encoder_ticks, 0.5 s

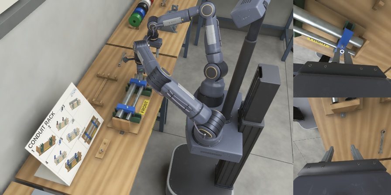R joints 27 21 27 91 149 -72 -74, 464 -319 161, 0 0 -100, 99 -12 0, 56. L joints -21 61 37 64 134 -83 77, 488 -113 139, 0 0 -100, 29 -96 0, 12. Torso joints 508. Base. Camera 193 1067 1245, 15 -67 -73, -97 -23 1
2360,2291,2355,3087,3740,1234,1201,56,1806,2737,2468,2778,3578,1105,2926,12,508,0,0,2048

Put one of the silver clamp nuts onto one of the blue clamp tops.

2360,2291,2355,3088,3740,1234,1201,56,1812,2746,2462,2779,3568,1119,2922,8,508,0,0,2048
